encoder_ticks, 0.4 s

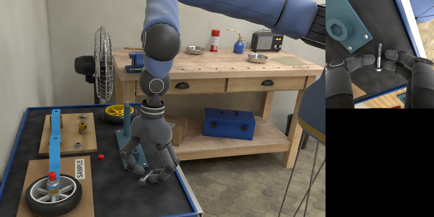R joints 105 26 -111 109 -69 5 31, 721 -39 13, 5 6 -100, -78 62 0, 22, tips 0 -23 159, 15 21 161, -15 22 161. Torso joints 733. Camera 910 667 531, -27 -87 -40, -96 28 5
3238,2342,786,3288,1266,2107,2397,22,0,-23,159,15,21,161,-15,22,161,733

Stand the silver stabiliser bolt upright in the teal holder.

3229,2343,783,3287,1271,2096,2397,22,0,-23,159,15,22,161,-15,22,160,733
